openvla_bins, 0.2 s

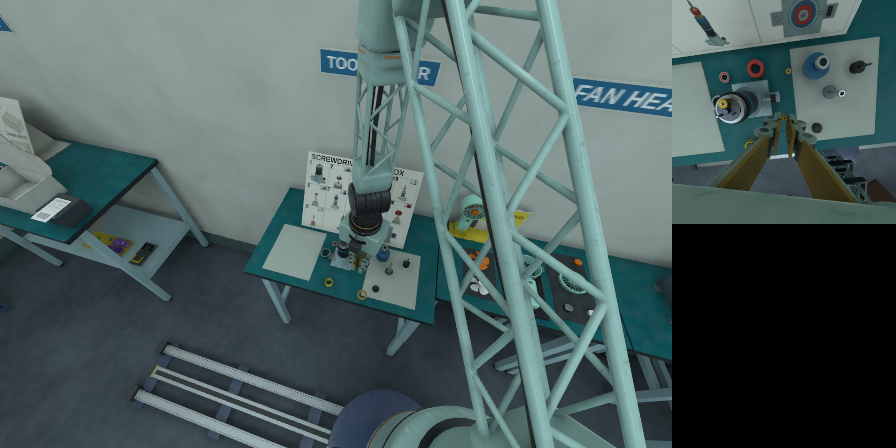R 79 141 897, 0 60 80, 85 42 -32, 10. Camera 864, 0 -61 -79

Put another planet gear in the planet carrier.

128 111 105 127 129 130 0
